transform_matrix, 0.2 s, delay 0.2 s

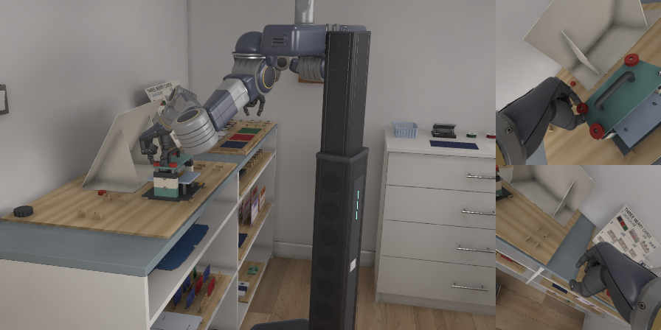R 388 -299 213, -1 -1 -100, 94 34 -1, 17, tips 15 25 124, 15 69 125, 6 43 74, -10 40 66, -22 39 60. L 402 270 138, 0 0 -100, -100 -9 0, 10, tips 15 -29 124, 15 -64 126, 6 -44 73, -10 -40 65, -21 -40 58. Base. Camera -665 1453 569, 50 -82 -27, -85 -53 1
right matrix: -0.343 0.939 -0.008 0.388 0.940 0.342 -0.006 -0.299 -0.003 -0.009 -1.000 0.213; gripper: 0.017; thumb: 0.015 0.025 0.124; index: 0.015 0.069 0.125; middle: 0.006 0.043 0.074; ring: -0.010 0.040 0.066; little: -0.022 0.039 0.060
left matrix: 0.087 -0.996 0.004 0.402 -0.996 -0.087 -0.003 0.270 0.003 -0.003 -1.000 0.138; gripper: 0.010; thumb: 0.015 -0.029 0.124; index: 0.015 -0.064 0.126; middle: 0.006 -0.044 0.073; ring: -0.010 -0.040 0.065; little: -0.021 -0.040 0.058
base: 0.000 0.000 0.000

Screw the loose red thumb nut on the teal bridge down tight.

right matrix: -0.342 0.940 -0.008 0.388 0.940 0.342 -0.006 -0.299 -0.003 -0.010 -1.000 0.213; gripper: 0.016; thumb: 0.014 0.024 0.124; middle: 0.007 0.043 0.074; little: -0.021 0.039 0.060
left matrix: -0.132 -0.991 0.000 0.401 -0.991 0.132 -0.002 0.271 0.002 0.000 -1.000 0.138; gripper: 0.000; thumb: 0.019 -0.059 0.112; index: 0.021 -0.032 0.111; middle: 0.006 -0.044 0.069; ring: -0.010 -0.040 0.060; little: -0.021 -0.040 0.055
